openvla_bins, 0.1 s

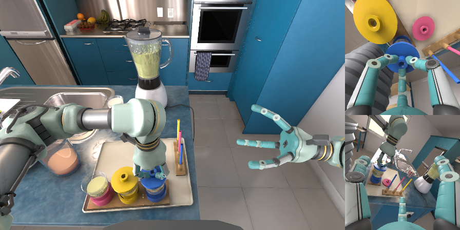R 210 62 448, -98 -14 15, 21 -67 71, 142, tips 0 -82 146, 71 41 147, -71 41 146. L -61 178 518, 0 73 68, 2 -68 73, 18, tips 0 16 145, 16 -8 146, -14 -9 145. Base. Head 0 43. Camera 644, 0 -73 -68

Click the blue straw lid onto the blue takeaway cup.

128 128 128 128 128 128 255 128 128 128 128 128 128 128 128 128 128 131 131 128 128 128 5 128 128 128 128 128 128 128 128 128 128 128 128 128 128
